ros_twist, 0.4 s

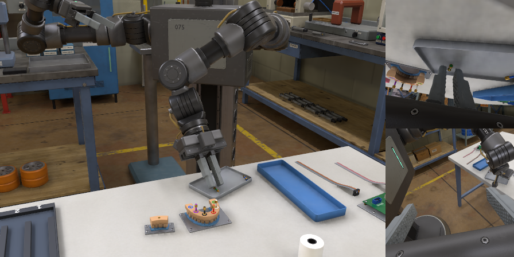R 379 -227 339, -8 90 -42, 99 13 10, 110. L 673 199 24, 48 49 -73, -71 71 1, 12. Camera 1464 377 480, -89 -26 -37, -28 96 0

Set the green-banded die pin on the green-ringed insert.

right_twist: {linear: {x: 0.000, y: 0.000, z: 0.000}, angular: {x: 0.00, y: 0.00, z: 0.00}}
right_gripper: {position: 0.110}
left_twist: {linear: {x: 0.000, y: 0.000, z: -0.009}, angular: {x: 0.00, y: 0.00, z: 0.00}}
left_gripper: {position: 0.012}
